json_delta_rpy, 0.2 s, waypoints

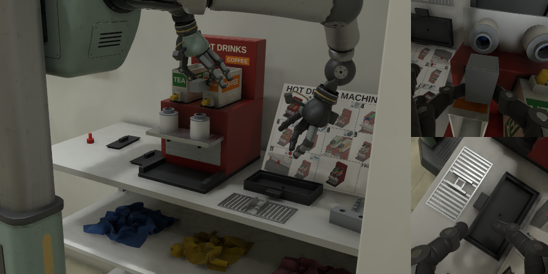R 525 -323 151, -21 35 -91, 75 65 8, 28, tips 0 -24 144, 23 102 129, 0 22 146, -23 103 129. L 500 -29 300, 32 -10 -94, -9 99 -13, 25, tips 0 22 144, 23 -81 144, 0 -21 146, -23 -78 145. Base. Camera -630 -861 576, 77 56 -30, 59 -81 2

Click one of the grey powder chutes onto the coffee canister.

{"right": {"position": {"x": -0.5, "y": 0.4, "z": 0.0}, "grip": 0.23, "thumb": {"thumb_x": 0.0, "thumb_y": -0.4, "thumb_z": -0.1}, "index": {"index_x": 0.0, "index_y": -0.2, "index_z": 0.2}, "middle": {"middle_x": 0.0, "middle_y": 0.3, "middle_z": 0.1}, "ring": {"ring_x": 0.0, "ring_y": -0.2, "ring_z": 0.2}}, "left": {"position": {"x": 17.4, "y": -9.4, "z": -11.9}, "rotation": {"roll": -0.4, "pitch": 0.1, "yaw": -0.6}, "grip": 0.08, "thumb": {"thumb_x": 0.0, "thumb_y": -35.1, "thumb_z": -19.5}, "index": {"index_x": 0.0, "index_y": -0.5, "index_z": -0.3}, "middle": {"middle_x": 0.0, "middle_y": 50.2, "middle_z": -34.9}, "ring": {"ring_x": 0.0, "ring_y": 0.1, "ring_z": 0.1}}, "base": {"forward": -0.1, "left": 0.1, "turn_left": 0.0}}
